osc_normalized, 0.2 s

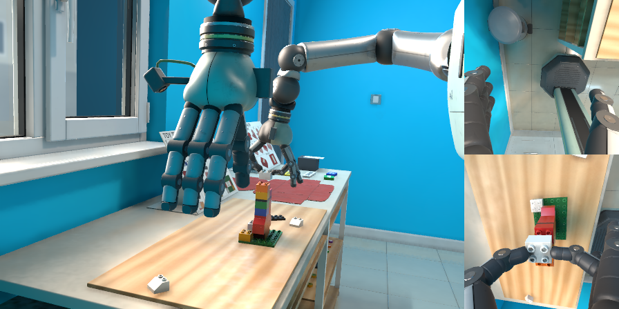R 531 -373 186, 15 1 -99, -98 -9 -15, 25, tips 0 -24 130, 23 89 140, 0 18 129, -23 78 145. L 394 290 280, 0 0 -100, 0 -100 0, 126, tips 0 76 145, 23 -74 147, 0 -74 147, -23 -74 147. Base. Camera 214 725 373, 36 -93 -12, -93 -36 5

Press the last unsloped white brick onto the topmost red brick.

[0.002, -0.003, 0.006, 0.000, 0.000, 0.000, 0.85, 0.000, 0.000, 0.000, 0.000, 0.000, 0.000, 0.000, 0.000, 0.000, 0.000, 0.000, 0.000, 0.000, 0.000, 0.000, 0.000, 0.000, 0.000, -1.00, 0.000, 0.000, 0.000, 0.000, 0.000, 0.000, 0.000, 0.000, 0.000, 0.000, 0.000, 0.000, 0.000, 0.000, 0.000]
